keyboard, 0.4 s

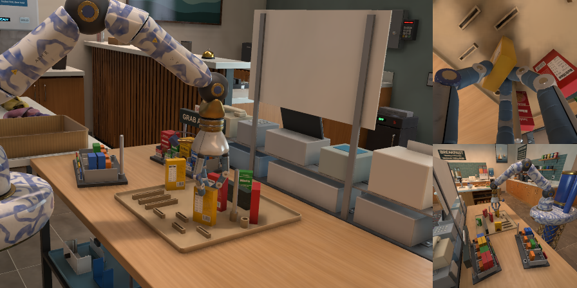R 0 392 1066, 0 100 0, 54 0 84, 16, tips 0 -26 148, 8 7 147, -9 7 147. Base. Camera 491, 1 25 97, 100 -5 0

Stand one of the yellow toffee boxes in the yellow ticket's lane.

> a12 r80 w11 q5 x15
